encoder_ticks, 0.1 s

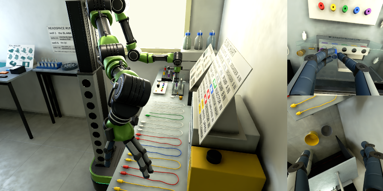R joints 65 58 40 -25 -108 -46, 342 -879 322, 17 -27 -95, 91 -33 26, 126, tips 0 -75 146, 12 74 147, -12 74 147. L joints -4 8 84 -40 -91 -93, 523 262 106, 0 0 -100, 9 100 0, 6, tips 0 13 146, 12 -9 147, -12 -12 147. Torso joints 825. Base. Camera 458 -1247 757, -13 87 -47, 99 13 -3
2791,2703,2500,1759,822,1529,126,0,-75,146,12,74,147,-12,74,147,2008,2144,3006,1596,1012,991,6,0,13,146,12,-9,147,-12,-12,147,825,0,0,2048

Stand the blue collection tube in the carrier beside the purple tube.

2790,2703,2500,1758,822,1530,126,0,-75,146,12,74,147,-12,74,147,2008,2144,3006,1596,1012,991,12,0,16,146,12,-12,147,-12,-15,147,825,0,0,2048
